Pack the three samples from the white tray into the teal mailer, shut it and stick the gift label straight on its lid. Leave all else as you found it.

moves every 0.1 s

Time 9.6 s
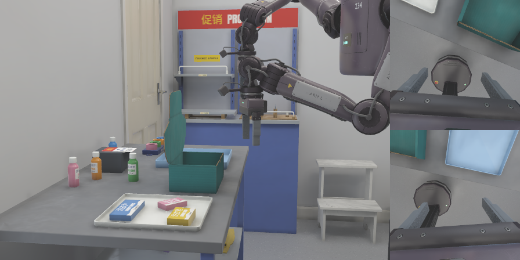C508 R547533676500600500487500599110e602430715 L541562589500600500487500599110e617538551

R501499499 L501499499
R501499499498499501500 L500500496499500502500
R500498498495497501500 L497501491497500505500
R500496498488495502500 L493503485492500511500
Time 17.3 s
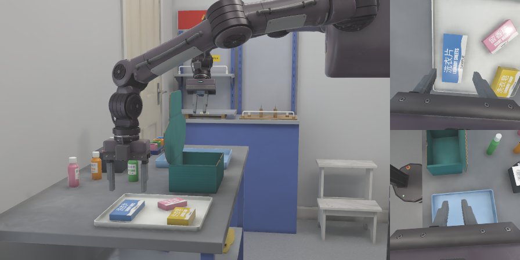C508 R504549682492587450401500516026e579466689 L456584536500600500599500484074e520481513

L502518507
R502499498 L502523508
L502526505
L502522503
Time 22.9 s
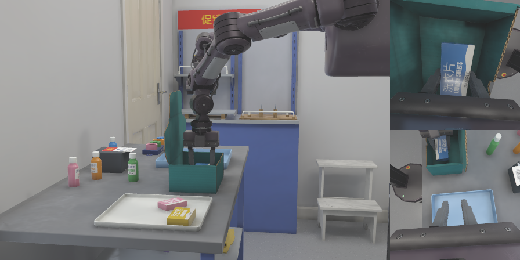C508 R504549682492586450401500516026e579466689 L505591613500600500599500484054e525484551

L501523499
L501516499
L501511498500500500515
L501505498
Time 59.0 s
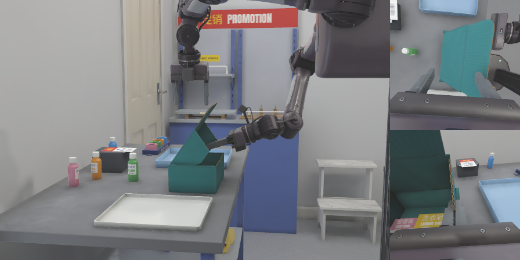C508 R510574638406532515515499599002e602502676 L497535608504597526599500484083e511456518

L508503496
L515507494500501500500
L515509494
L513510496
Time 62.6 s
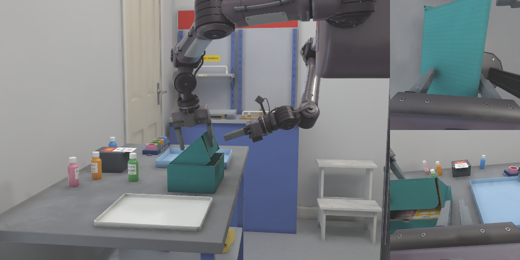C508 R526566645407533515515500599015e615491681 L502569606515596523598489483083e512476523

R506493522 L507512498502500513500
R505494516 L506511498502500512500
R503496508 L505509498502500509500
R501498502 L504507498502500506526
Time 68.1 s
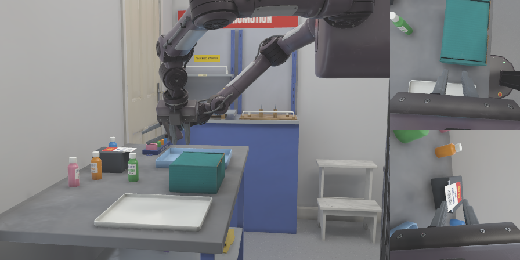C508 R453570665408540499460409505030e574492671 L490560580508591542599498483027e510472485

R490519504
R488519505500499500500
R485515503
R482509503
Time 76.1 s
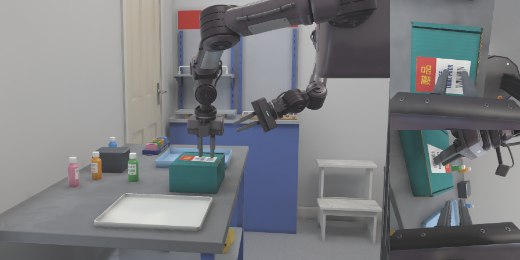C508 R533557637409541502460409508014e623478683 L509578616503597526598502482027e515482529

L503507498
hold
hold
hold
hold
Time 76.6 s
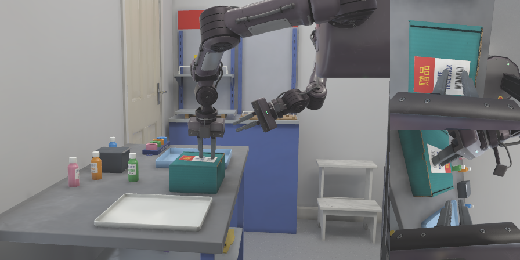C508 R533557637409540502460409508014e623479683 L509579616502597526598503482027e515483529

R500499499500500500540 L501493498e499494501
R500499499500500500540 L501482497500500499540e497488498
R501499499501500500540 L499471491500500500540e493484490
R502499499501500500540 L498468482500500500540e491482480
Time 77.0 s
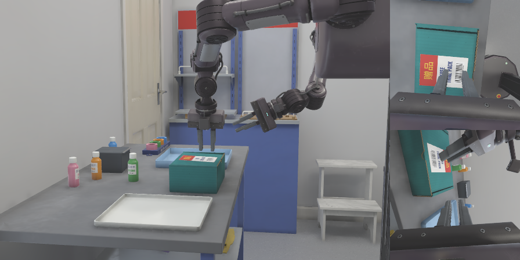C508 R533557638409541502460409508015e623479683 L509570613502597525598502482031e513478527

R501499498500500500540 L496474472500500500540e490485472
R501499498500500500540 L494480464500500500540e490487467
R501500498500500500540 L494486460500500499537e492491462
R500499499500500501529 L494487460e494492463
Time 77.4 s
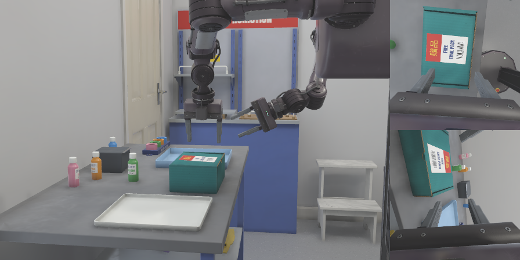C508 R533557637409541502460409508054e623478683 L507563600503597526598502482081e509472512

L494490463e497491466
L495492467e499494470
L496493473e499496478
L498494480
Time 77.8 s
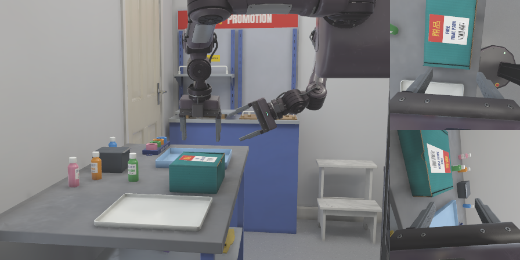C508 R533557638408540502460409508080e623479683 L504559586503597526598502482089e508469498

L499497489
R501499499
hold
hold
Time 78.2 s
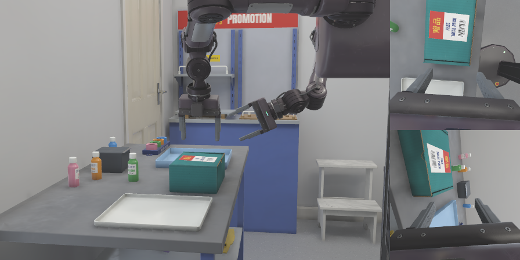C508 R533557638408540502460409508080e623479683 L504558584503597526598502482089e508469495

L501499499
hold
hold
hold
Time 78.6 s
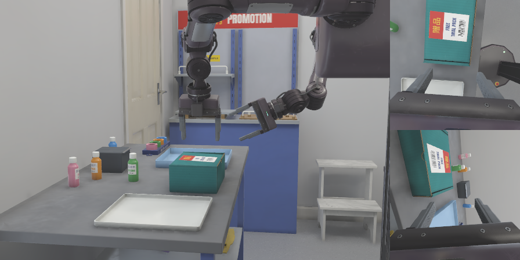C508 R533557638408540502460409508080e623479683 L504558584503597526598502482089e508469495

hold
hold
hold
hold
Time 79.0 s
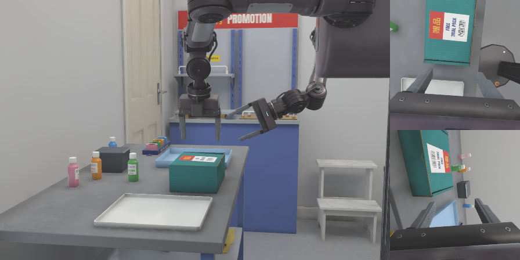C508 R533557638408540502460409508080e623479683 L504558584503597526598502482089e508469495

done
